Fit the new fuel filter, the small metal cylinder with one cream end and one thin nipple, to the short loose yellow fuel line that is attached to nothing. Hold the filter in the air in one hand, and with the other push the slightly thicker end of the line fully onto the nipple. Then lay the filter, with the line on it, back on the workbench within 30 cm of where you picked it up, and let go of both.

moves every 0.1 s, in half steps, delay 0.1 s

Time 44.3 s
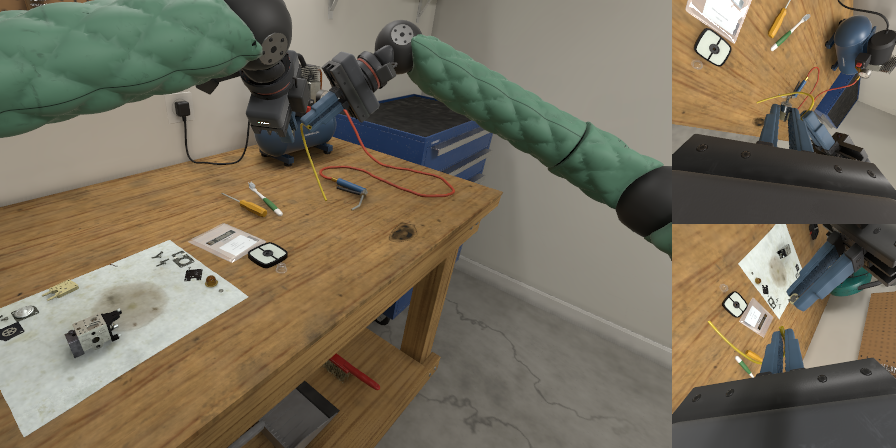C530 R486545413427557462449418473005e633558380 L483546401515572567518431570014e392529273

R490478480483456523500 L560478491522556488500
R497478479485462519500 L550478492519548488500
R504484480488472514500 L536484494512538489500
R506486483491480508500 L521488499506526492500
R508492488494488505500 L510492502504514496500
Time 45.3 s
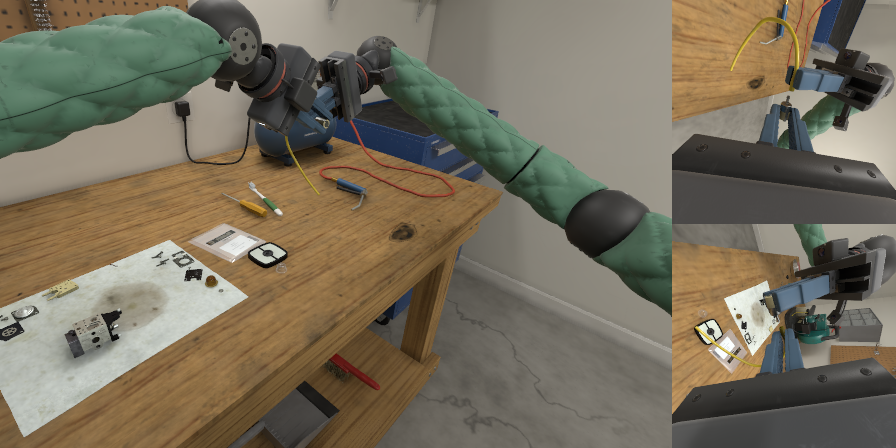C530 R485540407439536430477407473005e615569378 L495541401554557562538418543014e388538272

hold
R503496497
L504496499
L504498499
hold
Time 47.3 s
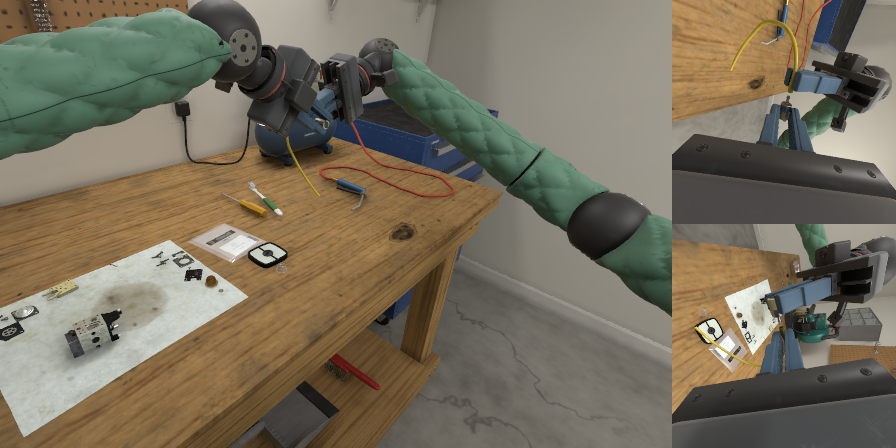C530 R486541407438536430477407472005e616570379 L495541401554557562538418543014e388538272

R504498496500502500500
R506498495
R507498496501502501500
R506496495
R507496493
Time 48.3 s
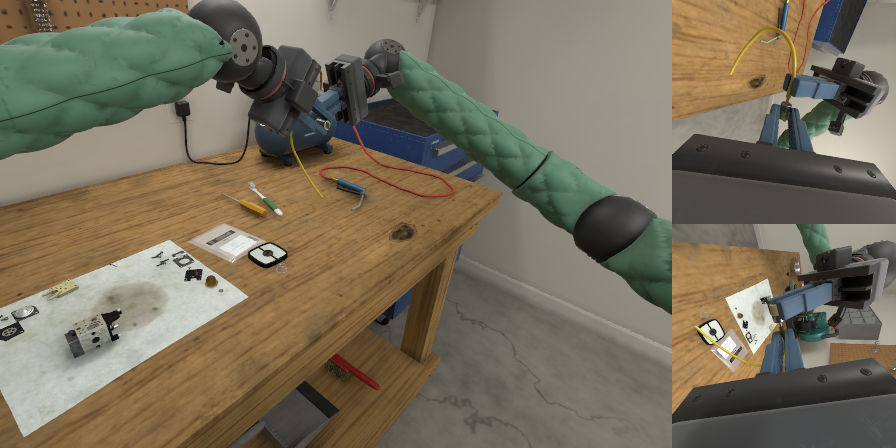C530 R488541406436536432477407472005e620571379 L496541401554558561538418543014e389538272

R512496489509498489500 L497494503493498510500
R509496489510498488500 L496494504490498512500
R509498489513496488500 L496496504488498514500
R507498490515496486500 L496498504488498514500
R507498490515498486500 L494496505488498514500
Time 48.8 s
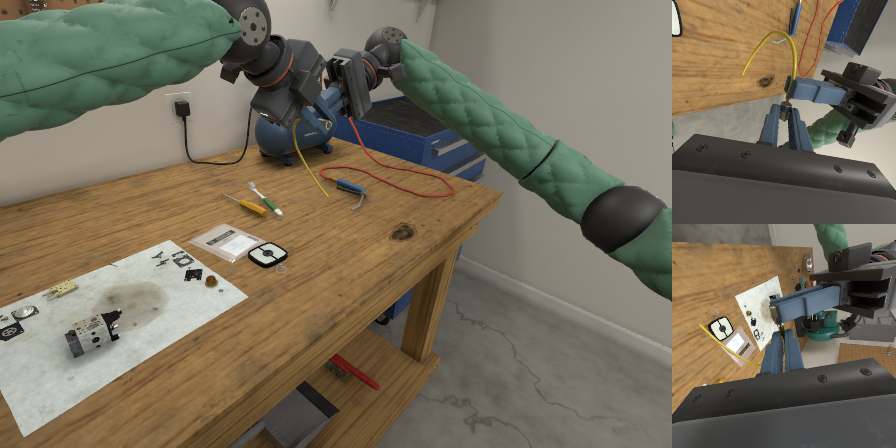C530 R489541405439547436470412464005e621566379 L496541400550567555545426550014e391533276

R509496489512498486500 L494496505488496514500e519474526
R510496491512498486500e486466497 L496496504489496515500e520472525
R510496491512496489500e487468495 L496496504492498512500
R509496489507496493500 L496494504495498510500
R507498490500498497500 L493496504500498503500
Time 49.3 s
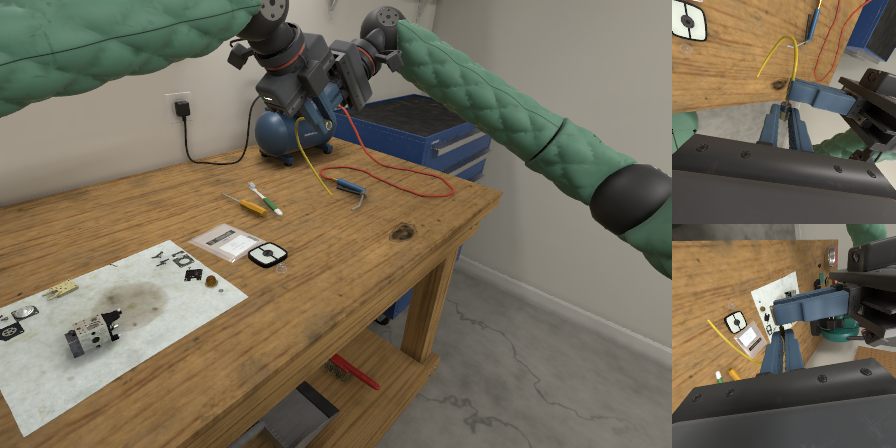C530 R489541405445561443461421453005e621556379 L496541400542578546552438558014e395527281

R507498490493498501500 L494498505506498497500
R507498490490496507500 L493498507513498493500
R509496489487496509500 L494496505516496491500
R510496488485496511500 L496494504515496489500
R510496488484496512500 L496494504516498491500
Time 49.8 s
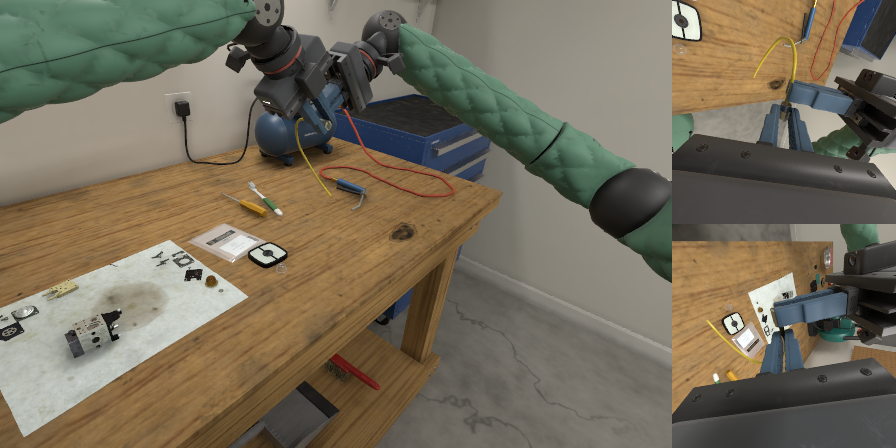C530 R489541405442555440465416458005e623562379 L496541400546573551548432555014e392531278

R509496489484496512500 L496496504517498489500
R508498488485496511500 L493496504516496488500
R508496488485496511500 L494494503515496489500
R509496489488496508500 L494494503514496492500
R510496488491496505500 L496496504510498496500
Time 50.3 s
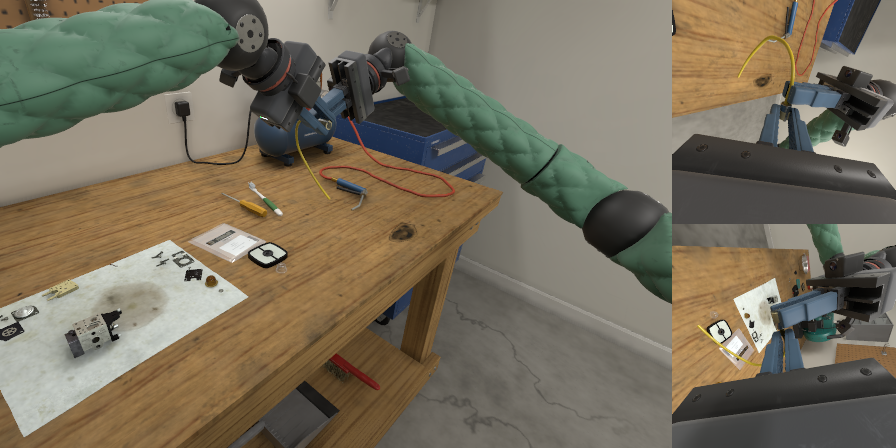C530 R490541404437541434474409468005e623570379 L496541400553562558541421546014e390536274

R510496488496496504500 L493494504507498496500
R512496486497496503500
L491496505
hold
hold
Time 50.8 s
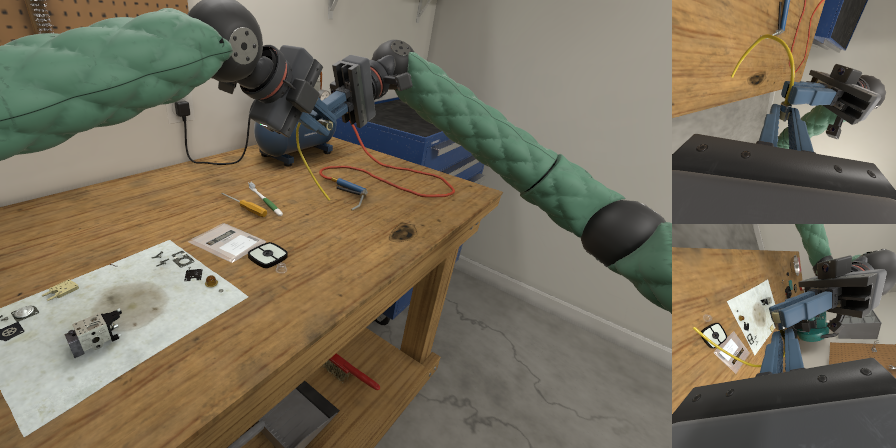C530 R490541404435536433477407472005e624573379 L497541400556557560538418543014e388538272

hold
R507496490
R503496494
R499496499
R497496500
R496496501
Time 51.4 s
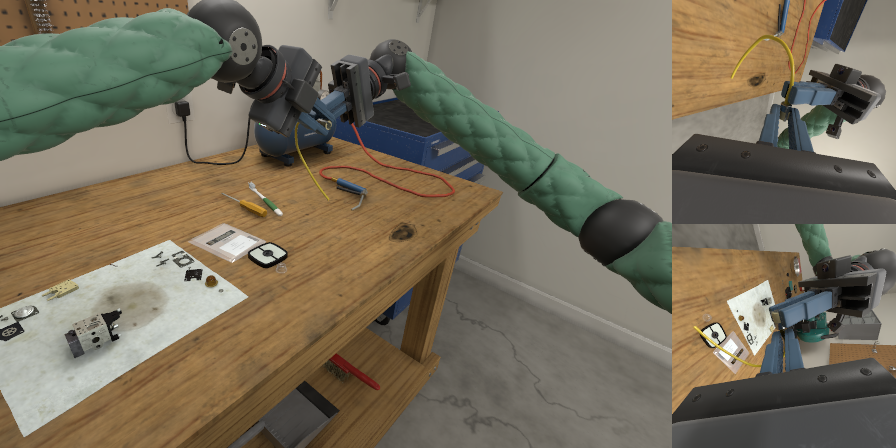C530 R490541404436536432477407472005e623573379 L496541401555557561538418543014e388539272

R496496501 L500496500501498501500
R499498501
hold
hold
R503496497500500500500
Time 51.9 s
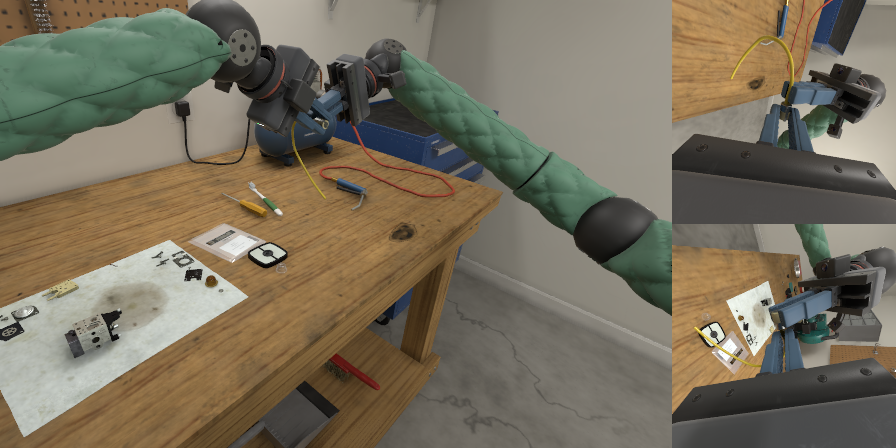C530 R489541405437536431477407472005e620572379 L495541401554557562538418543014e388538272

hold
hold
hold
R503496497
hold
hold
hold
R503498497500500500519
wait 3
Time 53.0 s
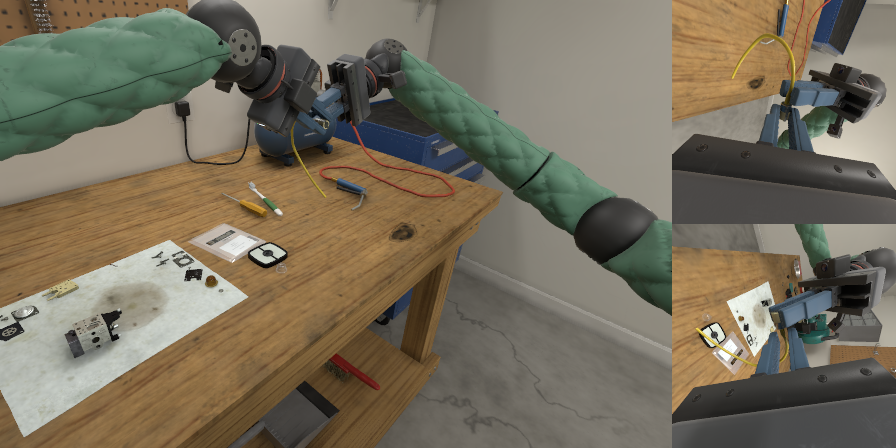C530 R489541405437536431477407472024e620572379 L495541401554557562538418543014e388538272

R503494500
R511490512
R522484524500502500500 L504498499499498501500
R540478529 L506506503496494504500
R561472528 L505516509493488507500
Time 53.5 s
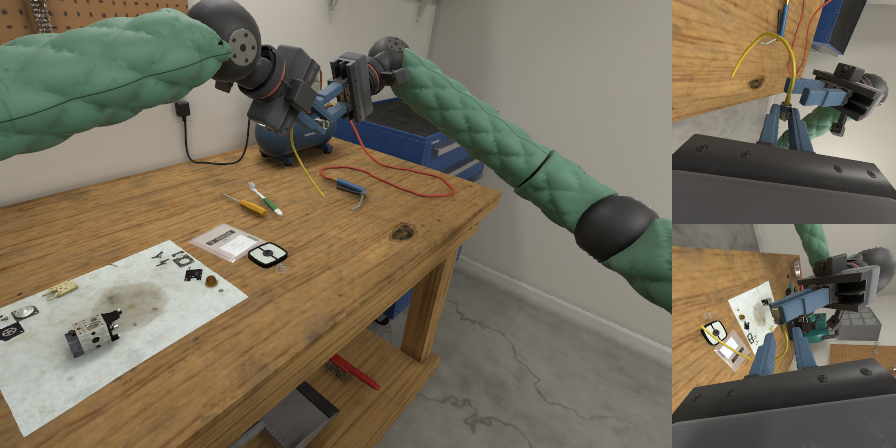C530 R491540408437536431477407472024e621571379 L495541401554557562538418543014e389538272

R583468522e537490504 L505524512491482508500
R594466514e552492504 L505532514487476509500
R604466510e559496502 L506538516484472512500
R606468506e558500501 L508544517481470512500
R606466506e557500500 L508544517480470510500
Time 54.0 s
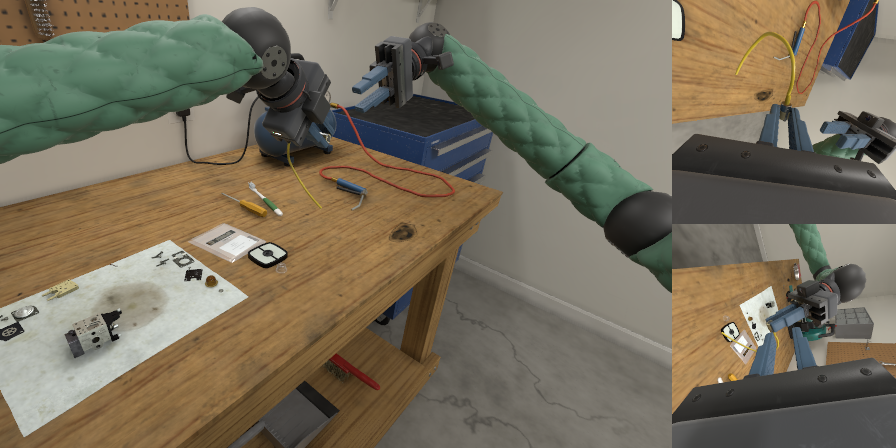C530 R512532414436536432477407472024e635569380 L496549405538568563535426558014e392532278

R596468504e550498498 L506542516480470510500
R582474503e538500497 L505542517478470509500
R562480500e526498498 L506542516480470508500
R534488499 L508544514479470506500
R511492498 L509542513479470503500
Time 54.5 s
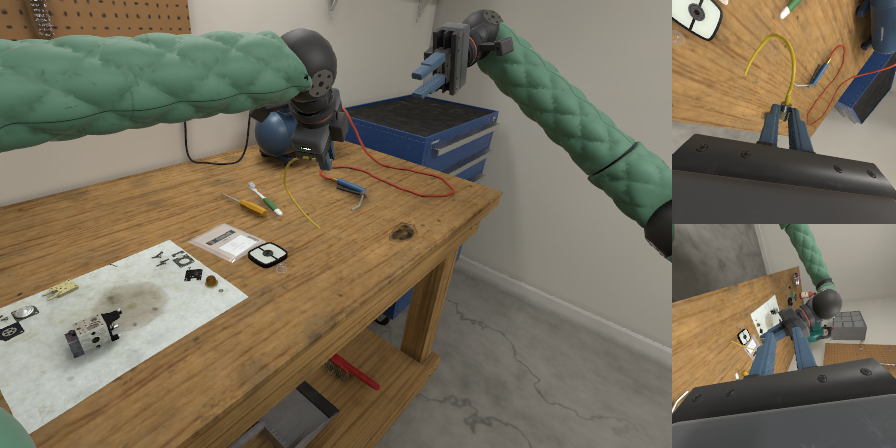C530 R535526416436536432477407472024e651569379 L498562410515582556521442579014e400523290

L508544514479468503500e544478563
L508544512479470503500e546478561
L509544510477470502500e544484560
L510544507477470499500e542492557
L508544506479470498500
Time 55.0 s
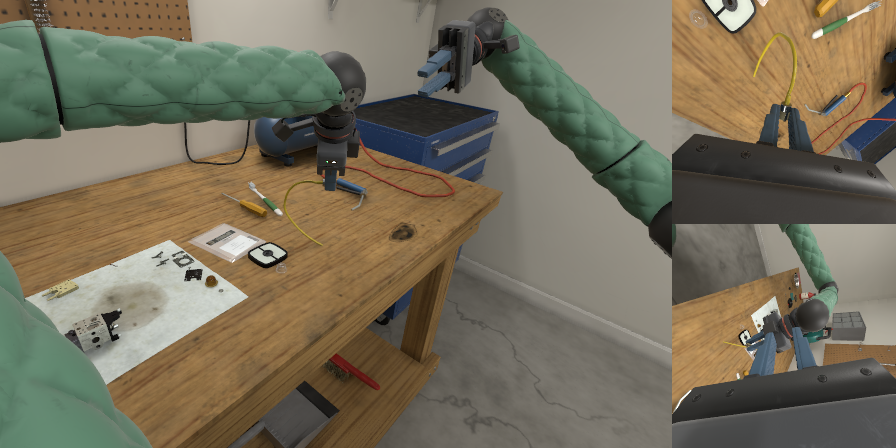C530 R536525416437536432477407472024e652568379 L499575414499592540498460592014e410517303

L506544503479470498500
R503498497 L507548502478470496500
L508546503478470493500
L510544505479470492500e531514548
L511544503480472494500
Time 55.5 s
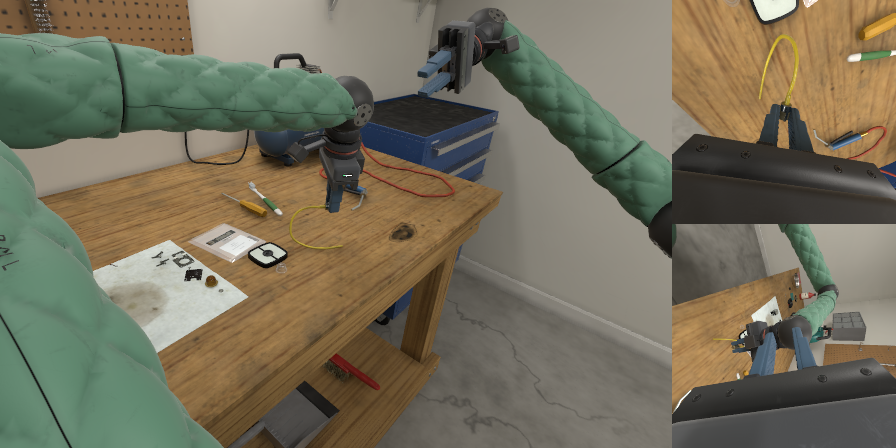C530 R536526416437536432477407472024e652568379 L501589416494598517467482593014e419518316

L510542502482472492500
L510542502485476492500
L506536503488480492500
L504534502492486494500e516522529
L504526499494492497500
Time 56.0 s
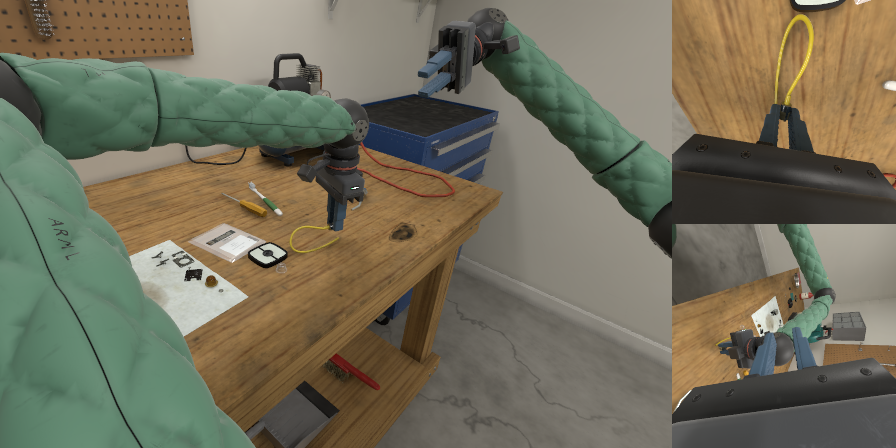C530 R536526416437536432477407472024e652568379 L503600418499600502448497585014e421522322

L504520496499496499500
R503496497 L503514497
L501508499
L501502499
hold
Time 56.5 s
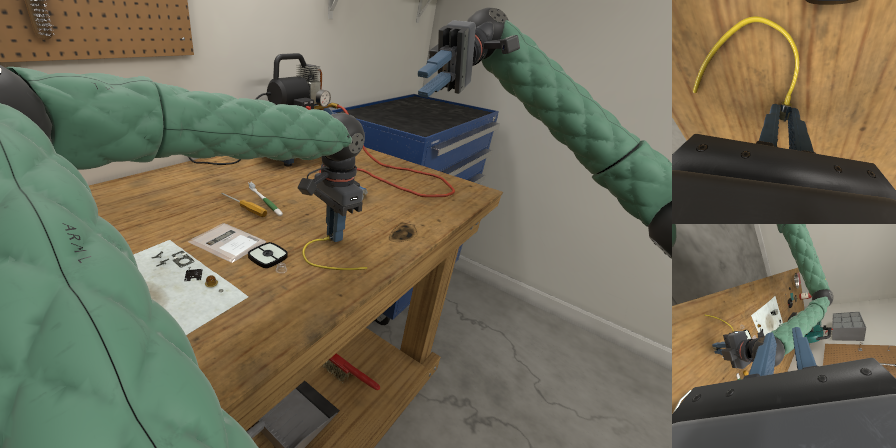C530 R536525416437536432477407472024e652568379 L503606418500600500444500583014e422524323

hold
L503496497
hold
L501496499500500500531
hold
hold
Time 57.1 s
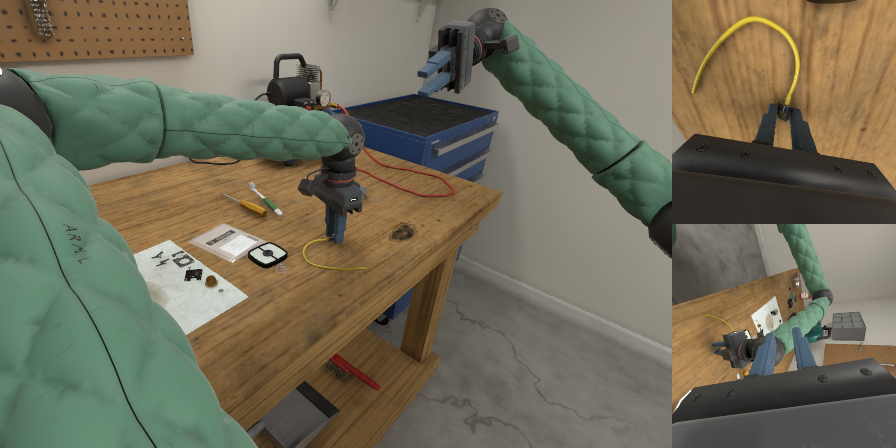C530 R536525416437536432477407472024e652568379 L503606418500600500445500583041e422524323

hold
L503492497
L503478497
L503462497
L501446499e514486506
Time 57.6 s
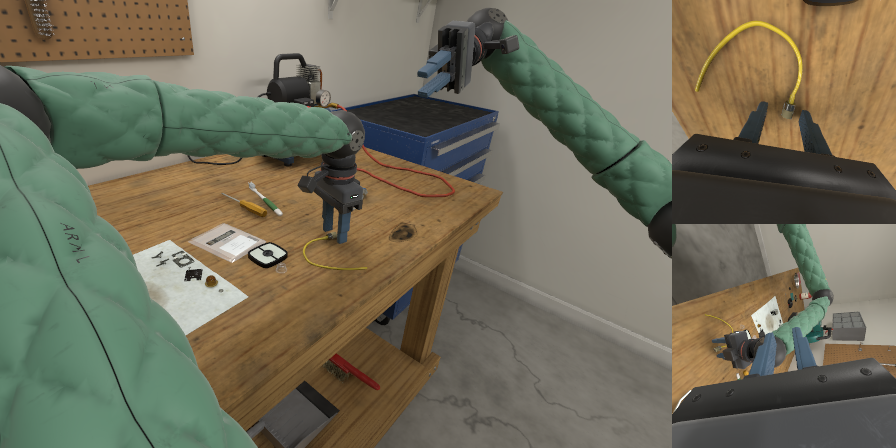C530 R536526416437536432477407472024e652568379 L503604418500600500445500583045e421524323

L501436499e515482505
L501432499e514484506
L501434499e514484506
L501446499
L503456497
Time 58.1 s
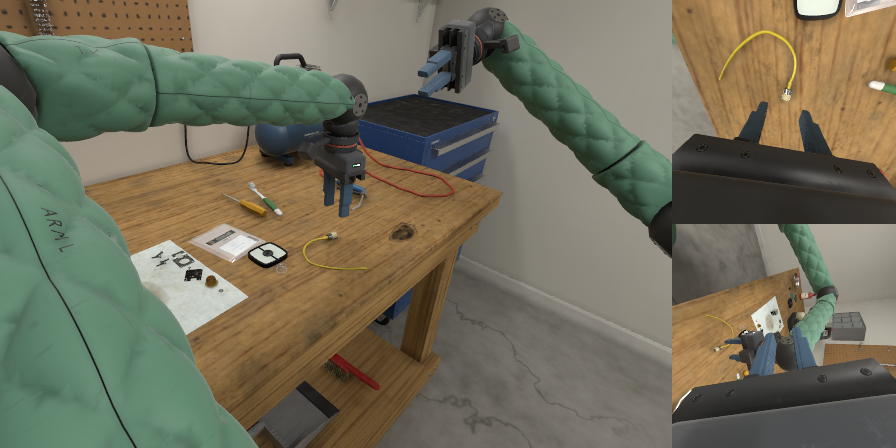C530 R536525416437536432477407472024e652568379 L503588418500600500444500583045e422518320

L503474497
hold
hold
hold
hold
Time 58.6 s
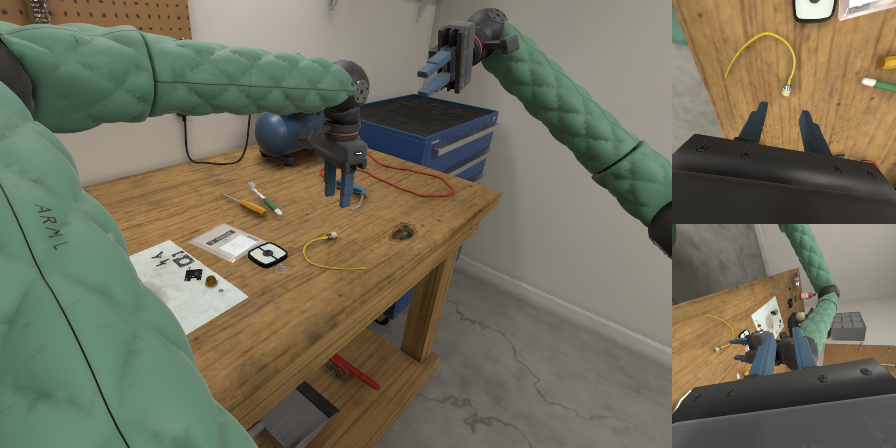C530 R536526416437536432477407472024e652568379 L503584418501600500445500583045e423516319

hold
hold
hold
hold
hold
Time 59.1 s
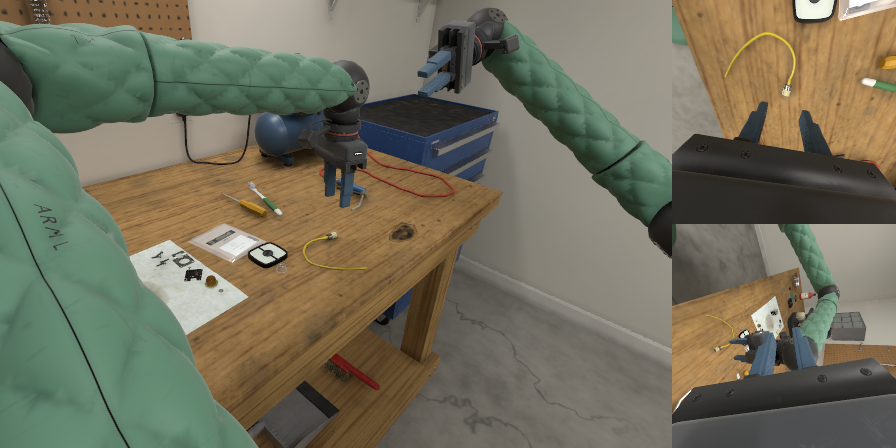C530 R536525416437536432477407472024e652568379 L503584418500600500445500583045e423516319

done
